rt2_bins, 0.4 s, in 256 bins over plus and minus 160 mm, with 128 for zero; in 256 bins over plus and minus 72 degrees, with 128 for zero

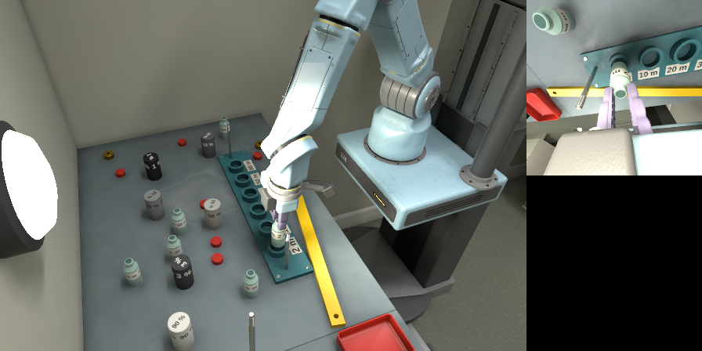R 474 182 116, 5 0 -100, 0 -100 0, 17. Camera 710 699 736, -27 -71 -65, -94 35 0

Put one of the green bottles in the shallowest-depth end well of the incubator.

0 129 127 124 129 128 128 213
